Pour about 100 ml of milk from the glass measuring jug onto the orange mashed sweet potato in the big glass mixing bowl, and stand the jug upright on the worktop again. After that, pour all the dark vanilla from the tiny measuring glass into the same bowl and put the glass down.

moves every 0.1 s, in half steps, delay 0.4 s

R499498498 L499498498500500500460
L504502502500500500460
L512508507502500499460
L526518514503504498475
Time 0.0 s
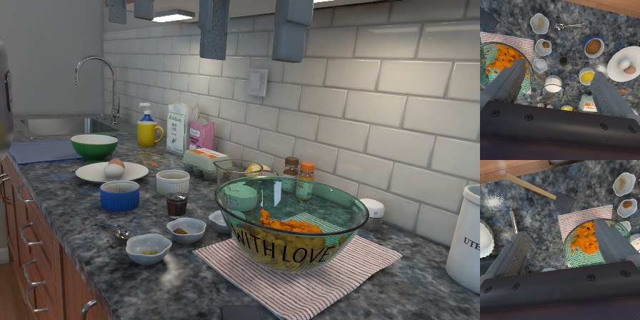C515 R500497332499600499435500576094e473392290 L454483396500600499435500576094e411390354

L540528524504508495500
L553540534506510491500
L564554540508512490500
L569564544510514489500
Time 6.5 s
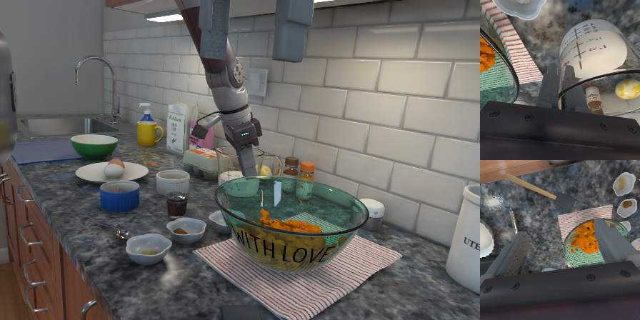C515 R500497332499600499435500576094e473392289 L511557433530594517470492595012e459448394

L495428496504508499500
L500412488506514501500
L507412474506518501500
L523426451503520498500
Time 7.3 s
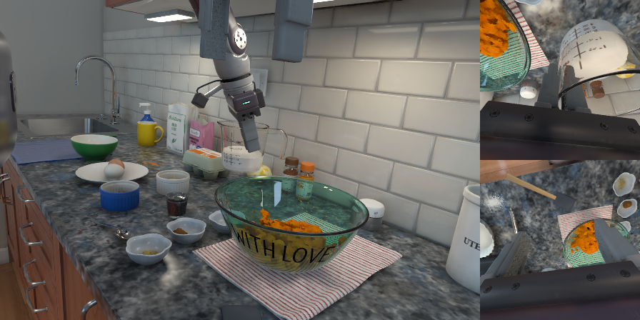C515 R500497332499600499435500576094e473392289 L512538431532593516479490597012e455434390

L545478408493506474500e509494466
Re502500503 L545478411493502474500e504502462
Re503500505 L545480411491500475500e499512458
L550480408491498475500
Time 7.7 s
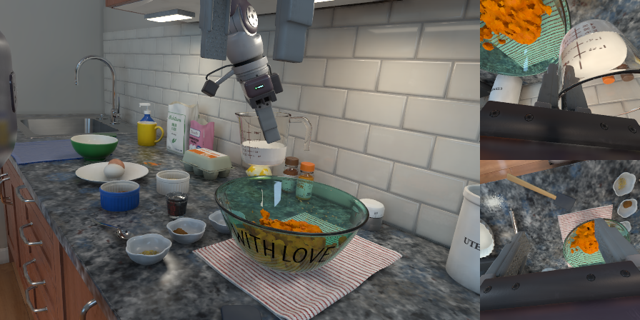C515 R500497332499600499435500576094e473392289 L521531414541591509490494599012e456428382

L549482411493496474500
L548482412493496474500
L544482414491496472500
Re503500501 L536484427491496472500e485544462
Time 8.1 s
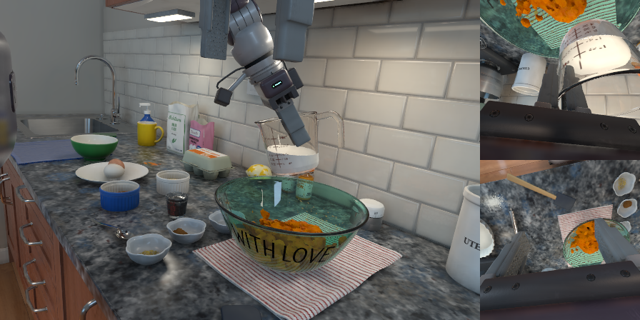C515 R500497332499600499435500576094e473392289 L532528396558582502492504600012e457428373

L526486440490496470500
L516486459491498472500
L505486475494498476500
L498488487494498480500
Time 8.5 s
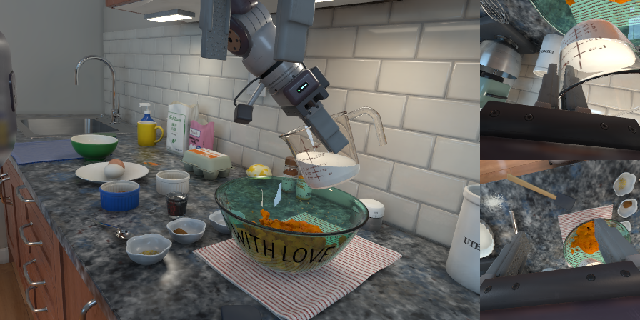C515 R500497332499600499435500576094e473392289 L543525377572569498491512599012e454436362

L494492494496500486500
L496492501500500493500
L496494501
hold
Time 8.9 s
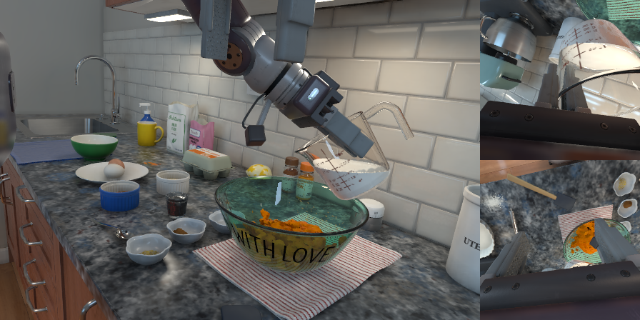C515 R500497332499600499435500576094e473392290 L548524368584554496492521597012e450444358

hold
hold
hold
hold
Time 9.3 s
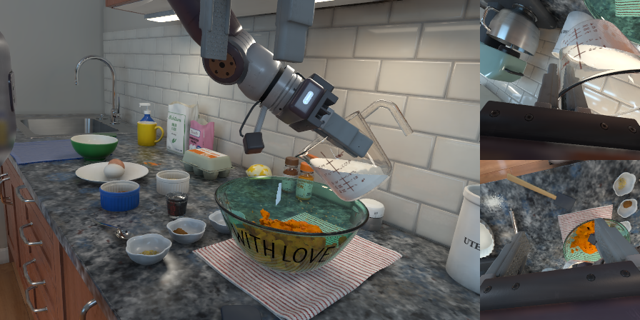C515 R500497332499600499435500576094e473392290 L547523368587549495492524597012e449445358

hold
hold
hold
hold
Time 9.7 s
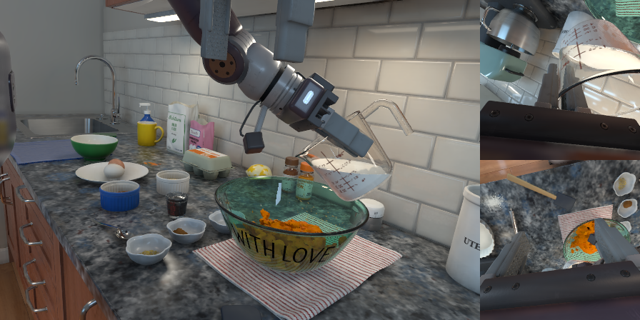C515 R500497332499600499435500576094e473392290 L547523368587549495492524597012e449445358

hold
hold
hold
hold
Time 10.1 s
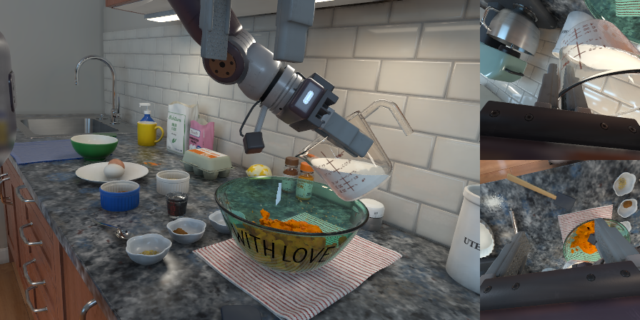C515 R500497332499600499435500576094e473392290 L547523368587549495492524597012e449445358

L496494501500500493500
L493496500500502488500
L491500501500502488500
L493502500501500490500
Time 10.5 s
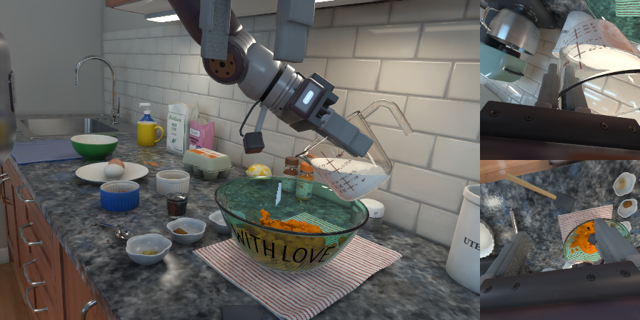C515 R500497332499600499435500576094e473392290 L547523368587549495492524597012e449445358

L493502500501500490500
L492504498499502491500
L493504500499502491500
L493506500499500491500
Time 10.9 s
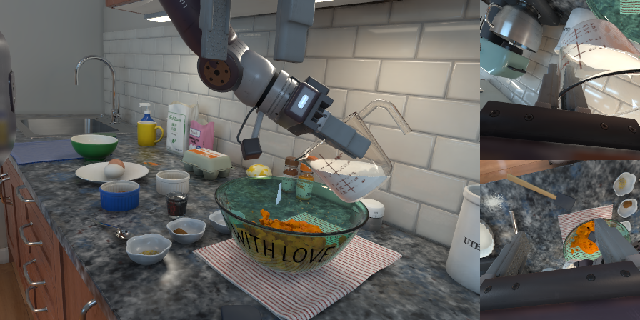C515 R500497332499600499435500576094e473392290 L547524368590544493495526597012e448448358

L494502502501500490500
L493502500501500490500
L493502500499500491500
L493502500498500489500
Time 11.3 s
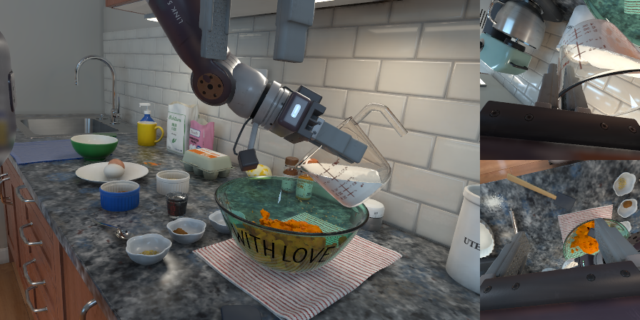C515 R500497332499600499435500576094e473392290 L546526368592539492497527596012e448451359

L494498502498500489500
L494498502499500491500
L493496500499500491500
L493494500501500490500
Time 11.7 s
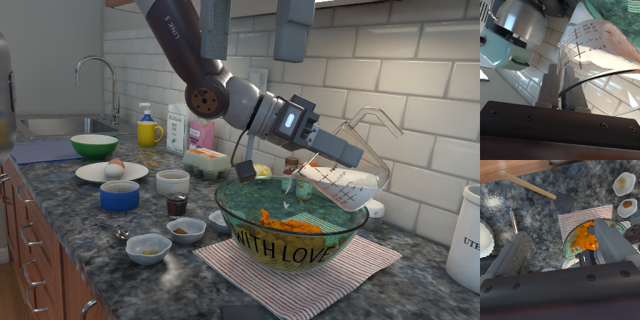C515 R500497332499600499435500576094e473392290 L545528368594533491499529596012e448455360

L493494500499500491500
L494496499499500491500
hold
hold
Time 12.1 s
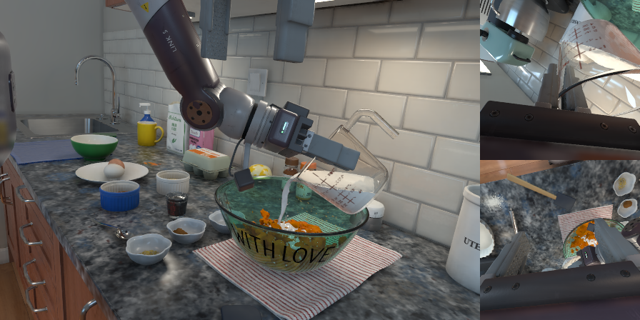C515 R500497332499600499435500576094e473392290 L544528368596527490501532595012e448457360

hold
hold
hold
hold
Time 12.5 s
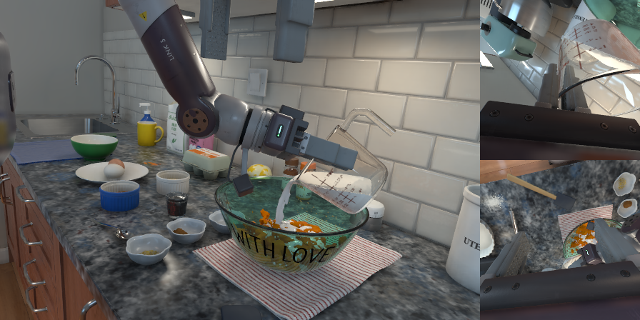C515 R500497332499600499435500576094e473392290 L544528368597522490502533594012e448459361

hold
hold
hold
hold
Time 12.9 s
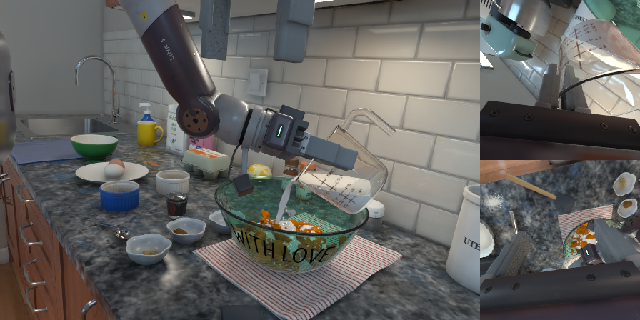C515 R500497332499600499435500576094e473392290 L544528368597522490502533594012e448459361

hold
hold
hold
hold
